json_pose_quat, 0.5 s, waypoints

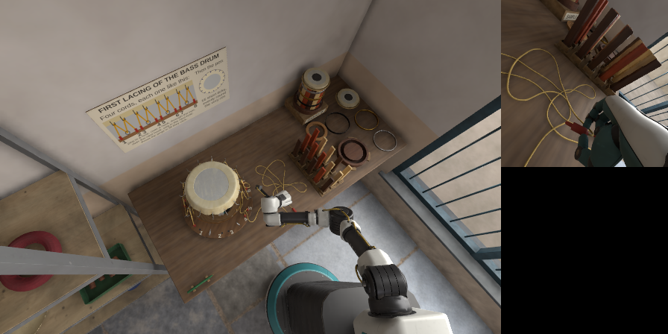R 209 -585 62, -2 5 -100, -83 -55 -1, 2, tips 18 34 106, 18 58 108, 7 45 64, -10 43 56, -22 42 51. Base. Camera 437 -241 1405, -6 -38 -92, -100 7 3
{"arm": {"position": [0.209, -0.585, 0.062], "rotation": [0.017, -0.881, 0.472, 0.023], "gripper": 0.002, "thumb": [0.018, 0.034, 0.106], "index": [0.018, 0.058, 0.108], "middle": [0.007, 0.045, 0.064], "ring": [-0.010, 0.043, 0.056], "little": [-0.022, 0.042, 0.051]}, "base": [0.000, 0.000, 0.000]}

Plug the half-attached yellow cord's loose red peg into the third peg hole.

{"arm": {"position": [0.254, -0.548, 0.072], "rotation": [-0.052, -0.976, 0.209, -0.013], "gripper": 0.001, "thumb": [0.018, 0.038, 0.104], "index": [0.019, 0.053, 0.106], "little": [-0.022, 0.042, 0.052]}}
